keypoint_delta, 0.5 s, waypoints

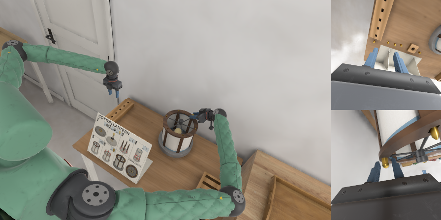R 304 962 869, -57 64 51, -67 0 -75, 32. L -241 899 944, 0 100 0, 91 0 -42, 44. Base. Camera 1981, 8 73 68, 99 -11 0

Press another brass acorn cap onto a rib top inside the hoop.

R516445467514519488514519488 L453588480493499502504499498 B500500500
